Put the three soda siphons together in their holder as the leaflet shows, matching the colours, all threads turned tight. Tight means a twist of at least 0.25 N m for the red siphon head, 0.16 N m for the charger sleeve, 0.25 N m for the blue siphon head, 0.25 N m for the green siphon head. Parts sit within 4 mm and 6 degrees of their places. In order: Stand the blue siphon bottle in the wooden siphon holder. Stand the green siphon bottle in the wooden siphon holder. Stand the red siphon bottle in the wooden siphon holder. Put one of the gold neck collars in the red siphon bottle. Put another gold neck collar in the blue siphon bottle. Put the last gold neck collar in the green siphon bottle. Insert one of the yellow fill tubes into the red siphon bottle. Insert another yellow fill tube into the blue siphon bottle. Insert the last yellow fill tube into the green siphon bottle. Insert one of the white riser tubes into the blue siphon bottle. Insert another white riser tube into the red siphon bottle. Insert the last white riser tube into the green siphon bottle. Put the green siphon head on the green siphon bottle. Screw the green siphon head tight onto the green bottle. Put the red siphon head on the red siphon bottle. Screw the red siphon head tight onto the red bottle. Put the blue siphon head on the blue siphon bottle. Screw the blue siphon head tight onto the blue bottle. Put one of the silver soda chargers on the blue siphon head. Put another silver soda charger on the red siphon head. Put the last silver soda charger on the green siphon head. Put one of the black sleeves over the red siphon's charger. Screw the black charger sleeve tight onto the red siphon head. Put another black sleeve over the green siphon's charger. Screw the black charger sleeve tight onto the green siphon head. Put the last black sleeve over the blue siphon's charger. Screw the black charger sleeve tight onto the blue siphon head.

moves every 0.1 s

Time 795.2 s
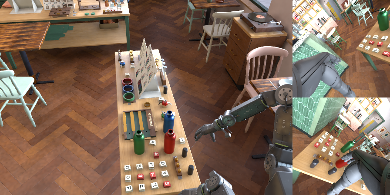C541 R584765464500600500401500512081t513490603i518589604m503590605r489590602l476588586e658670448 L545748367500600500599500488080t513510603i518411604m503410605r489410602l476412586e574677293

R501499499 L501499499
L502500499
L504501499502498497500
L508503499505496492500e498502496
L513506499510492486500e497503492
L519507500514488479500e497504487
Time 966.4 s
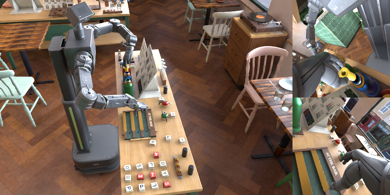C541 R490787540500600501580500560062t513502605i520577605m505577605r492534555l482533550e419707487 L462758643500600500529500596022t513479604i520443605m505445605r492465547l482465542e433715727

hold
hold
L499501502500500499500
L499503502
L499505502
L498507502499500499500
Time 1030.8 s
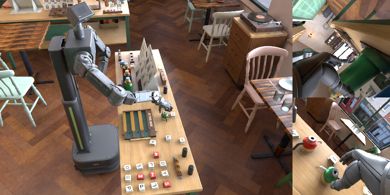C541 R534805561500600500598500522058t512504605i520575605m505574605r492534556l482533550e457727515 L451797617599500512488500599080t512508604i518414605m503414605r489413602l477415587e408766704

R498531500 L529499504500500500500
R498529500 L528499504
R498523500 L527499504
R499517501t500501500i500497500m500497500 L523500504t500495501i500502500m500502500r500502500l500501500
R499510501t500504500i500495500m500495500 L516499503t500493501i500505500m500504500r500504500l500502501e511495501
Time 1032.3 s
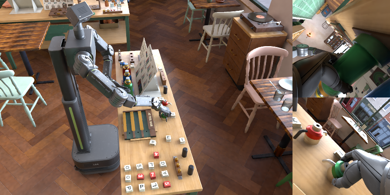C541 R534817561500600500598500522041t513511604i520565605m505565605r492534554l482533548e457734520 L465797619599500512488500599065t512498605i518421606m503420605r489420602l476421590e414764704

R498474501r500500498l500500498
R493461505500496500500i499488498r500500498
R487453510500490500500r500500498l500500498e497472480
R475453520500480500500
R465456529500470500500t502523495r500500498l500501498
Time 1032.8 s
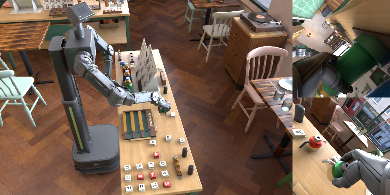C541 R531804563501600500595499531041t512512604i521565605m506565605r492533551l482533545e456726513 L465797619599500512488499599065t513499605i518421606m503421605r489420602l476422590e414764704

R457460535500464500500
R453463539500461501500m499487497r500500498l500501498
R451464540500459501500
R451465540500459501500
R451464540500459501500r500501499l500501499
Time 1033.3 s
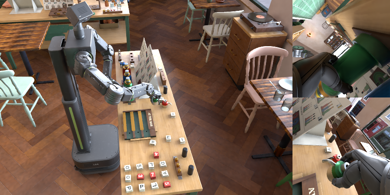C541 R514789577501600499568500573040t513511604i520565605m505564605r492533548l482534543e454717507 L465797619599500512488499599065t513499605i518421606m503421605r489420602l476422590e414764704

R451464540500459501500
R451464541501458501500e508486505
R451464541501458501500e511488509
R451465541501458501500r499501499e514490513
R451465540500459501500e516492516
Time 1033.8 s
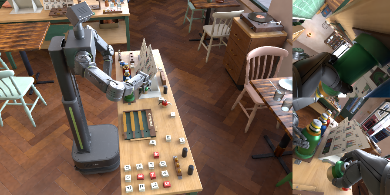C541 R496776593501600500519500598040t513511604i520565605m505564605r492535547l482535542e456711509 L465797619599500512488499599065t513499605i518421606m503421605r489420602l476422590e414764704

R451464540500459501500e519490520
R451464540500459501500
R451465540500458501500
R452467540500459501500
R452473539500460500500
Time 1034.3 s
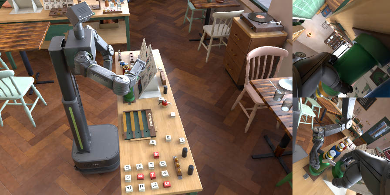C541 R477762608501600499465501594040t513511604i520565605m505564605r491535547l482535542e465708519 L465797619599500512488499599065t513499605i518421606m503421605r489420602l476422590e414764704

R455481536500463501500
R465495528501471501500
R476507519501480501500e512507527 Lt500478499r500505501l502502501
R487510510e506505515
R493507505500495500500 Ll502500500
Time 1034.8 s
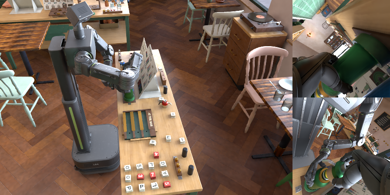C541 R465761619500600500433500575040t513511604i520565605m505564605r491535547l482535542e472709531 L465797619599500512488500599065t513499605i518421606m503421605r489420602l476422591e414764704

Lr501503500l502501500
hold
Ll501500500
R499499500 Ll501502501
hold
Ll501501500
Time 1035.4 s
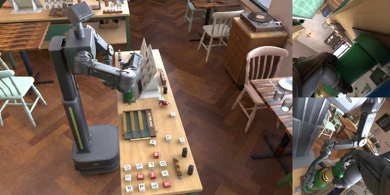C541 R465761619500600500432500574040t513511604i520565605m505564605r491535547l482535542e472709532 L465797619599500512488500599065t512499605i518421606m503421605r490420602l477421590e414763704

hold
R499500499 Ll501502501
hold
hold
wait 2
R497500499
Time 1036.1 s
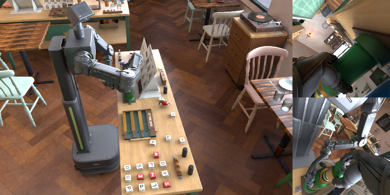C541 R465762619500600500432500574040t513511604i520565605m505564605r491535547l482535542e472709532 L465797619599500512488500599065t512499605i518421606m503421605r490420602l476422590e414763704

R496501498501500500500
hold
hold
R498501500
R499503500
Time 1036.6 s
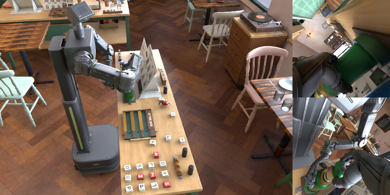C541 R464762618500600501432500574040t513511604i520565605m505564605r491535547l482535542e471710531 L465797619599500512488500599065t512499605i518421606m503421605r490420602l476422590e414763704

R499506500 Lr499504501l502501500
R499509500
R499513500
R499515500
R499515500 Lr500503500
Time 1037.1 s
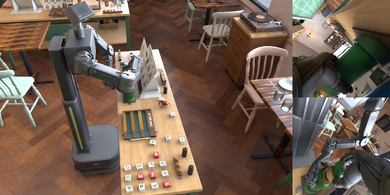C541 R464767618500600501432500574040t513511604i520565605m505564605r491535547l482535542e471712531 L465797619599500512488500599065t512499605i518421606m503421605r489420603l476422591e414763704

R498513500
R498509500
hold
hold
hold
R499499500
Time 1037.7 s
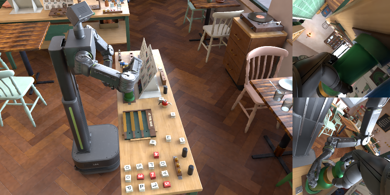C541 R464770619500600501432500574040t513512604i520565605m505565606r491535547l482535542e471714531 L465797619599500512488500599065t512499605i518421606m503421605r489420602l476422591e414763704

hold
R499499500500502500500t503527494i498486498m500485495r500501500 Lt500473498i499514500m500507499r500504500
R499499500500515500500t503531492i498484497m500483494 Lt500469497i499516500m500508500l503501500
R499499500500529500500t503532491i498483496e494493484 Lt500468497i499517500r500505500
R499499499500541500500 Lm500508500
R499499499500544500500t503525495i498488498m500487496
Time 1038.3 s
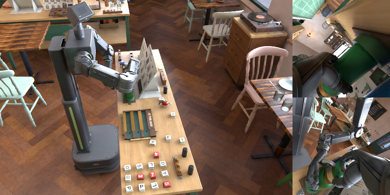C541 R464770619501600500457500590040t512512604i520564605m506564605r491536547l482535542e469713527 L465797619599500512488500599065t512499605i518422605m503421606r489421602l476422591e414764704

R499499499501533500500t501508499i499496500m500495499
Rt500499500i500501500m500501500
R499500500501509500500t500499500i500501500
Rt500498500i500501500m500501500
Rt501498500i500502500m500501500
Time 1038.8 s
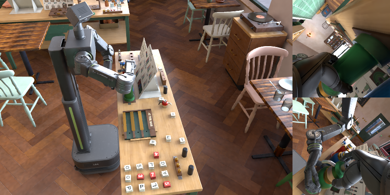C541 R464770619501600501479499598045t512509605i521567606m506567606r491536547l482535542e468711524 L465797619599500512488500599065t512499605i518422605m503421606r489421602l476422591e415764704

R499499500500500500500t501495500i500505500m500505500r500499501l500500501
Rt500491500i499511500m500511500l501498502
Rt500489500i499512500m500513500r500499505l500499503
Rt500493500m500509500r500499504l500499505
Rm500503500l500499504
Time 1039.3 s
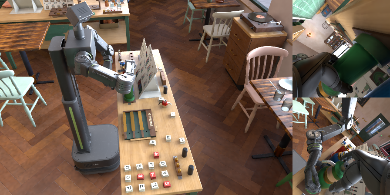C541 R464770618500600501479499598070t512498605i520580606m506581606r491534551l482534547e468711524 L465797619599500512488500599065t512499605i518422605m503421606r489421602l476422591e414764704

Rr500500502l500500502
Rl500500501
R499498499503500501500r500500502l501500502
R499496498507500502500
R499493497513500503500r500500502
R500491496517500504500
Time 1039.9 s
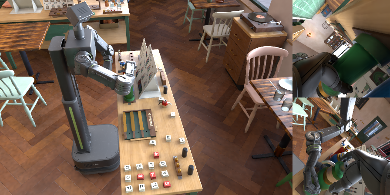C541 R464769618499600507479493598070t512498605i520581606m506580606r491534554l482533550e466712521 L465797619599500512488500599065t512499605i518422605m503421606r489421602l476422591e414764704

R500490495519500504500
R501490495519500504500
R501492496517500504500
R499494497513501503500
R490496498508501502500e490503489
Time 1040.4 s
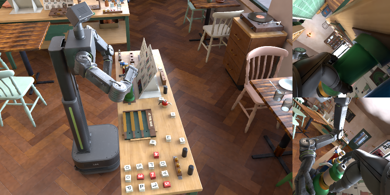C541 R464765617494595530480469593070t512498605i520581606m506580606r491534555l482533550e458718512 L465797619599500512488500599065t512499605i518422605m503421606r489421602l476422591e414764704

R480497501
R473498506
R470499513
R473500519
R478499524
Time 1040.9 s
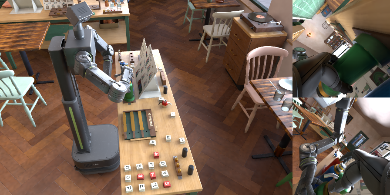C541 R456765620493594533481466592070t512498605i520581606m506580606r491534555l482533550e459717513 L465797619599500512488500599065t512499605i518422605m503421606r489421602l476422591e414764704

R485499529
R492499532
R496499526 Lr501505501l503500500
hold
Rt500503501
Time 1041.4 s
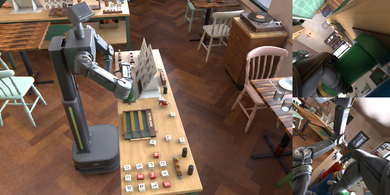C541 R452765630493594533481466592072t512496604i520581606m506580606r491534555l482533550e465720522 L465797619599500512488500599065t512499605i518422605m503421606r490421602l477422590e414764704

hold
Lr500504500l502500500
Rt501504500
hold
hold
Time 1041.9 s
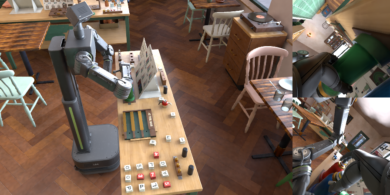C541 R452765631493594533481466592070t513498604i520581606m506580606r491534555l482533550e465720522 L465797619599500512488500599065t512499605i518422605m503421606r490421602l477421590e414764704

R508500512t500503500e509495513
R519500522e514495523
R532500523t499503500e514495524
R541499516
R543499499
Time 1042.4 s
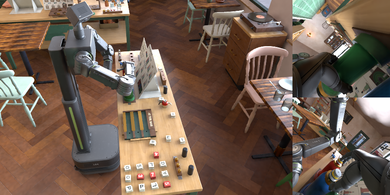C541 R461765637492594533481466592068t514500604i520581606m506580606r491534555l482533550e469719528 L465797619599500512488500599065t512499605i518422605m503421606r489421602l477421590e415764704

R540499483
R529500468t497499500
R516500458t497498500 Lr501505501l501500500
R499500456t497496500
R483501459
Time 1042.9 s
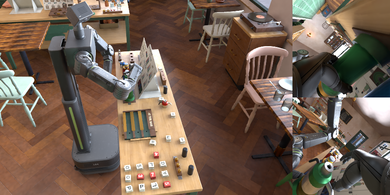C541 R471765625493594534481466592067t512501605i520581606m506580606r491534555l482533550e463720519 L465797619599500512488500599065t512499605i518422605m503421606r490420603l477420590e414764704

R468501469t499495500e478494469
R458500483e485493479 Lr500504500l500501500
R455500501t502497500e497495494
R457500517t503498500e509498510 Lt501468497l500499500
R467500532t504499500e520503526 Ll500501501
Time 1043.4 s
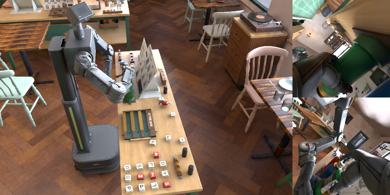C541 R457765620493594533481466592072t510496605i520581606m506580606r491534555l482533550e458719512 L465797619599500512488500599065t512499605i517422605m503421606r490421602l477420590e414764704

R480499541t504500500 Ll500503501
R498499544t504501500 Ll500501500
R514499542t503503500
R529499532t502504500 Ll500501501
R538499519t500505500
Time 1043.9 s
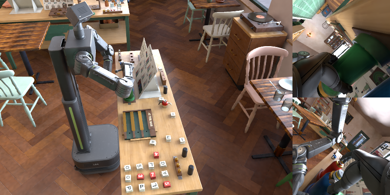C541 R457766635492594533481466592072t516496604i520581606m506580606r491534555l482533550e467721527 L465797619599500512488500599065t512499605i517422605m503421606r490421602l476421590e415764704

R542499500t498504500
R541500483t496502500
R531500468t495500500
R518500459t495498500
R499500456
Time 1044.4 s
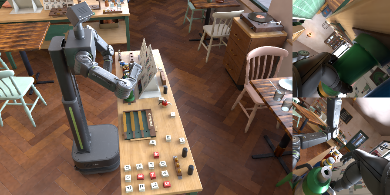C541 R471765629493594533481466592066t513502605i520581606m506580606r491534555l482533550e465721522 L465797619599500512488500599065t512498605i517421605m503421606r490420602l476421590e414764704

R483500458t497496500e475495464
R468500469t499496499e478493469
R458500482t500496499e484493478
R455500500t502496499e496496494
R457500516e508499509
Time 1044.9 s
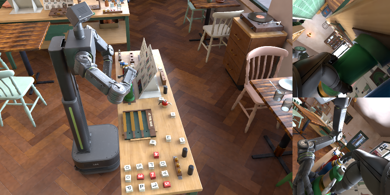C541 R461766618493594534481466592070t509498604i520581606m506580606r491534555l482533550e457719511 L465797619599500512488500599065t512498605i517421605m503421606r490420602l476421590e414764704

R467500531t503498500
R479499541t504500501
R497499544t504501501
R513499542t503503501
R528499532t502505501
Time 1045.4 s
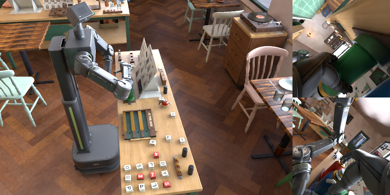C541 R455766632493594533481466592074t514494604i520581606m506580606r491534555l482533550e465722524 L465797619599500512488500599065t512499605i517421605m503421606r490421602l476421590e414764704

R538499520
R543499502t498505501 Lt501468497r500505500l502501500
R541500485
R531500469t496501500
R518500459t496499500
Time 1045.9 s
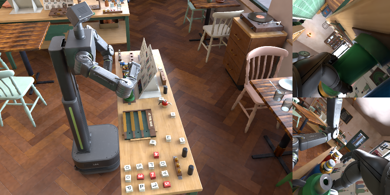C541 R470766633493594533481466592066t515502605i520581606m506580606r491534555l482533550e466722525 L465797619599500512488500599065t512498605i517421605m503421606r490421602l477421590e415764704

R502500457t496497499e477498464
R488500459t497496499e476495464
R478500469t498496499e479494470
R473500478t500496499e483495477
R473500488t501496499e489496486
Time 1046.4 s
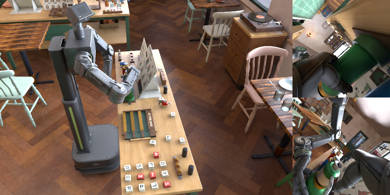C541 R467766618493594534481466592069t510499604i520581606m506580606r491534555l482533550e458721512 L465797619599500512488500599065t512498605i517421605m503421606r490421602l477421590e414764704

R477498494t502501500i500498500m500498500
R485488498t503505501i500496500m500496500
R493477500500498500500m500496500
R499474501497490499500i500496500m500496500 Lt502468497i500517501l500502501
R502477502494480498500t502504500i500499500m500499499
